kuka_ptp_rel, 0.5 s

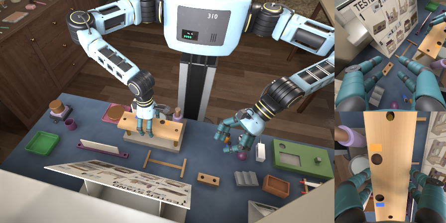R joints 94 43 -107 109 -92 71 -113, 439 -133 144, 1 7 -100, 100 -2 1, 73, tips 19 -44 131, 19 45 131, -19 45 131, -19 -45 131. L joints 88 66 -92 114 -88 45 -98, 522 148 250, 40 -53 -75, -81 -58 -2, 34, tips 19 25 131, 19 -25 131, -19 -24 131, -19 24 131. Torso joints 752. Base. Camera 870 44 792, -61 -15 -77, -23 97 0

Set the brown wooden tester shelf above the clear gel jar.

R: PTP_REL {A1 -1.15, A2 -0.46, A3 -0.56, A4 -0.66, A5 -1.09, A6 -1.06, A7 0.09}
R: GRIP(58.4)
